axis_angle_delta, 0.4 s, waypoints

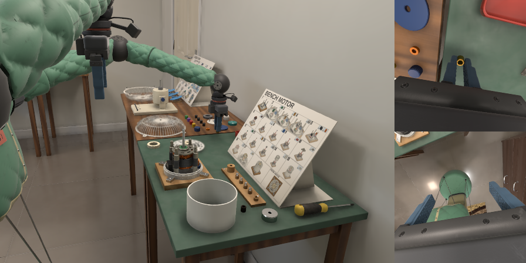R 454 -182 369, 0 0 -100, 0 -100 0, 110. L 917 364 45, 0 0 -100, 9 -100 0, 15. Camera 511 -947 540, 21 91 -35, 98 -22 3

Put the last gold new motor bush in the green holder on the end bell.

right position: -0.1 0.0 0.0
left position: -3.8 -5.7 6.2; rotation: 0.88 0.25 -0.40 0.1; gripper: 0.0
